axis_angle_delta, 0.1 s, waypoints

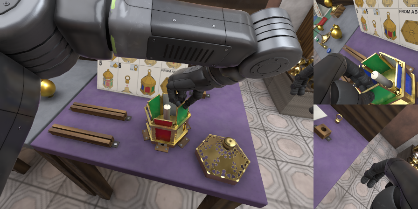R 490 -316 204, 0 0 -100, 100 1 0, 48, tips 15 15 125, 23 78 126, 6 79 126, -10 40 66, -21 39 60. L 481 -25 173, 1 6 -100, -55 -84 -6, 0, tips 16 -40 123, 24 -51 125, 7 -53 125, -10 -43 56, -22 -42 51. Base. Head 6 32. Camera 189 7 451, 71 10 -70, 11 -99 -3

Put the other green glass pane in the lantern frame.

right position: 0.0 0.1 0.0; gripper: 4.8; thumb: 0.0 0.0 0.0; index: 0.0 0.0 0.0; middle: 0.0 0.0 0.0; ring: 0.0 0.0 0.0; little: 0.0 -0.1 -0.1
left position: 0.1 0.0 -4.2; thumb: 0.5 -3.8 -2.3; index: -0.7 2.2 -1.2; middle: -0.3 1.7 -1.1; ring: 0.0 0.0 0.0; little: 0.1 0.1 0.1
base: 0.0 0.0 0.0
head: 0.1 0.1
